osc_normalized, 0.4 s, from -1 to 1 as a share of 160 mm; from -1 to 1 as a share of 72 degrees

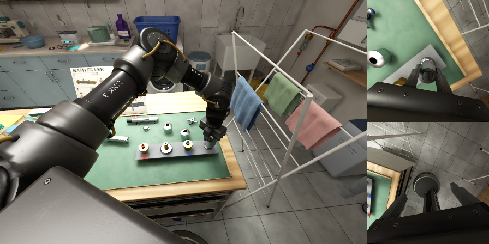R 341 -300 326, 0 0 -100, -42 -91 0, 110. L 549 91 93, 0 0 -100, -35 -94 0, 36. Base. Camera 124 34 651, 63 29 -72, 42 -91 0

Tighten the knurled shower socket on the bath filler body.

[0.000, 0.000, 0.000, 0.000, 0.000, 0.000, -1.00, -0.002, -0.002, -0.001, -0.007, -0.004, -0.667, 0.52, 0.000, 0.000, 0.000]
